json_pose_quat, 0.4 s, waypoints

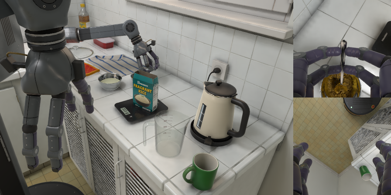R 465 -316 334, 0 0 -100, 0 100 0, 151, tips 22 -87 176, 22 87 176, -22 87 176, -22 -87 176. L 575 512 92, 52 -19 -83, -29 -96 4, 5, tips 22 14 155, 22 -11 155, -22 -10 156, -22 12 156. Camera 670 -671 646, -9 85 -52, 99 12 2
{"right": {"position": [0.465, -0.316, 0.334], "rotation": [0.001, 0.000, 1.000, 0.000], "gripper": 0.151, "thumb": [0.022, -0.087, 0.176], "index": [0.022, 0.087, 0.176], "middle": [-0.022, 0.087, 0.176], "ring": [-0.022, -0.087, 0.176]}, "left": {"position": [0.575, 0.512, 0.092], "rotation": [0.061, 0.948, -0.136, 0.283], "gripper": 0.005, "thumb": [0.022, 0.014, 0.155], "index": [0.022, -0.011, 0.155], "middle": [-0.022, -0.010, 0.156], "ring": [-0.022, 0.012, 0.156]}}

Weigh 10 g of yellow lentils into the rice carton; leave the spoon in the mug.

{"right": {"position": [0.465, -0.315, 0.334]}, "left": {"position": [0.586, 0.509, 0.065], "rotation": [0.038, 0.980, -0.138, 0.140], "gripper": 0.000, "thumb": [0.022, 0.010, 0.153], "index": [0.022, -0.007, 0.153], "middle": [-0.022, -0.007, 0.154], "ring": [-0.022, 0.009, 0.155]}}
